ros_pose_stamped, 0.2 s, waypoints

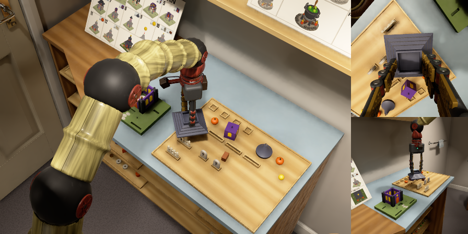R 682 -131 149, 0 0 -100, 90 45 0, 48. Base. Camera -185 -347 1305, 58 18 -80, 29 -96 0
pose: {position: {x: 0.6818, y: -0.1311, z: 0.1493}, orientation: {x: 0.527, y: 0.850, z: 0.000, w: 0.002}}
gripper: {position: 0.0483}
base: {forward: 0.0000, left: 0.0000, turn_left: 0.000}

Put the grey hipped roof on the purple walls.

pose: {position: {x: 0.7068, y: -0.0797, z: 0.1534}, orientation: {x: 0.454, y: 0.891, z: 0.004, w: 0.000}}
gripper: {position: 0.0437}
